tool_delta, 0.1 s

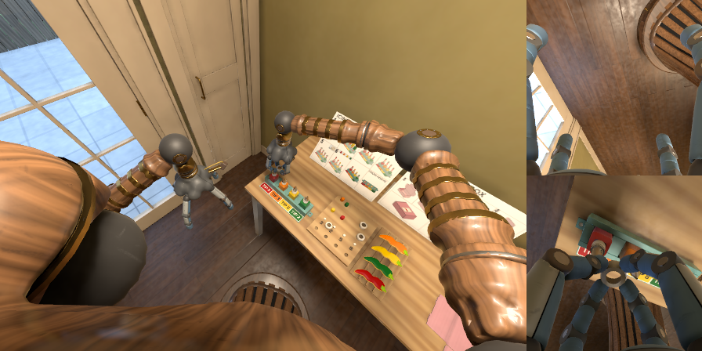R 83 770 563, 0 100 -1, 42 -1 -91, 28, tips 0 -24 178, 23 0 179, 0 23 178, -25 0 178. L -228 668 340, 0 100 -1, 96 0 -29, 195, tips 0 110 179, 110 0 179, 0 -110 179, -110 0 179. Base. Camera 936, 0 83 56, 100 0 0

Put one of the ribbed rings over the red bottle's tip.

R487479514501500495486t500507497i489500495m500490495r511500495 L500500500500500500500 B500500500
